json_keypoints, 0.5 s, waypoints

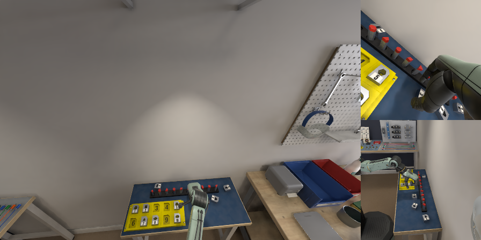R 520 -122 62, -3 -9 -100, 100 0 -3, 30, tips 19 22 149, 19 90 150, 8 52 89, -13 49 79. Base. Head -5 31. Camera 119 -7 921, 85 -7 -52, -8 -100 0
{"arm": {"points": [523.6, -111.4, 181.3, 495.3, -122.2, 62.6, 545.3, -122.0, 61.2], "thumb": [19.2, 21.9, 148.5], "index": [19.4, 89.7, 149.8], "middle": [8.3, 52.4, 89.4], "ring": [-13.4, 48.6, 79.3]}, "base": [0.0, 0.0, 0.000], "head": [-0.079, 0.549]}

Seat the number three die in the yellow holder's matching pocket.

{"arm": {"points": [536.8, -182.9, 171.3, 511.5, -184.1, 51.4, 561.6, -182.9, 51.3], "thumb": [19.1, 22.0, 148.5], "index": [19.3, 89.5, 149.8], "middle": [8.2, 52.8, 88.9], "ring": [-13.4, 48.8, 78.9]}}
